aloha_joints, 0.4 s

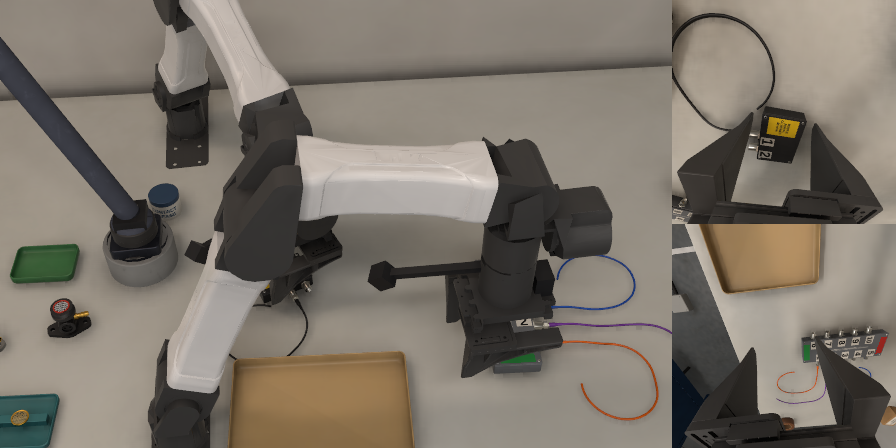R joints 0 24 76 80 89 -1, 397 -294 118, 0 2 -100, -2 100 2, 75. L joints 67 30 90 60 90 87, 174 -76 20, 0 0 -100, -34 94 0, 75. Camera 226 -893 931, 4 71 -71, 99 -11 -4
[1.165, 0.521, 1.571, 1.052, 1.572, 1.512, 1.00, 0.008, 0.424, 1.320, 1.392, 1.548, -0.010, 1.00]

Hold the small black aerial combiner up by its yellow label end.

[1.165, 0.521, 1.574, 1.044, 1.572, 1.513, 0.65, 0.008, 0.424, 1.320, 1.392, 1.548, -0.010, 1.00]
